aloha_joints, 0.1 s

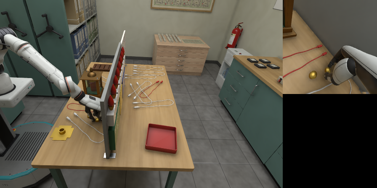R joints 24 44 78 26 37 -77, 773 -230 22, 0 -9 -100, 97 26 -2, 10, tips 22 45 177, 22 88 178, 9 64 88, -15 61 80, -31 59 72. Torso joints 471. Base. Camera 993 -990 753, 5 82 -57, 100 -2 6
[0.417, 0.765, 1.356, 0.461, 0.647, -1.337, 0.07, 0.022, 0.045, 0.177, 0.022, 0.088, 0.178, 0.009, 0.064, 0.088, -0.015, 0.061, 0.080, -0.031, 0.059, 0.072, 0.471, 0.000, 0.000, 0.000]

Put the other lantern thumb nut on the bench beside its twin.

[0.417, 0.765, 1.355, 0.460, 0.647, -1.336, 0.08, 0.022, 0.044, 0.177, 0.022, 0.089, 0.177, 0.009, 0.064, 0.089, -0.015, 0.061, 0.079, -0.030, 0.059, 0.073, 0.471, 0.000, 0.000, 0.000]
